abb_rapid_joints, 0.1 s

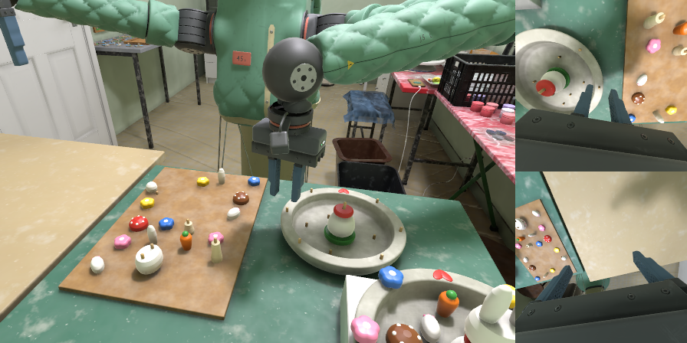R joints 114 52 -94 100 -73 102 -131, 755 -302 296, 0 0 -100, 0 -100 0, 110. L joints 113 47 -114 112 102 -78 48, 720 207 89, 0 0 -100, -22 -97 0, 30. Torso joints 485. Camera 1185 274 406, -83 -21 -51, -25 97 1
T_ROB_R: MoveAbsJ [114.0,52.3,-94.3,100.5,-73.1,101.6,-130.6], vmax, fine, tool0;
T_ROB_R: g_MoveTo 110.0;
T_ROB_L: MoveAbsJ [113.4,47.1,-114.0,112.1,102.0,-78.2,47.6], vmax, fine, tool0;
T_ROB_L: g_MoveTo 29.6;
Set_torso [485.2];

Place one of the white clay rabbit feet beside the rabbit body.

T_ROB_R: MoveAbsJ [114.1,52.3,-94.3,100.5,-73.0,101.6,-130.6], vmax, fine, tool0;
T_ROB_L: MoveAbsJ [112.2,42.2,-113.9,111.7,101.9,-76.0,46.1], vmax, fine, tool0;
